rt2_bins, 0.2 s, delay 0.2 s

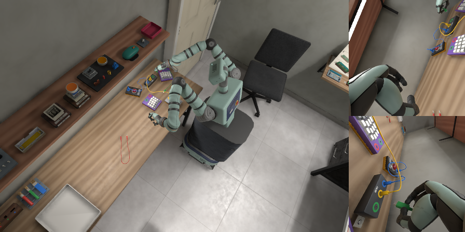R 680 64 117, 55 0 -84, 36 90 24, 3, tips 15 28 90, 15 49 91, 5 38 53. L 394 513 242, 38 24 -89, -92 23 -33, 14, tips 14 -21 90, 14 -58 91, 5 -36 62. Base. Camera 35 1025 1533, 18 -44 -88, -82 -56 12

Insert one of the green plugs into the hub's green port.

0 134 131 122 115 111 149 255 128 128 128 128 128 128 128 128 128 128 128 128 128 128 128 210 128 128 128 128 128 128 128 128 128 128 128 128
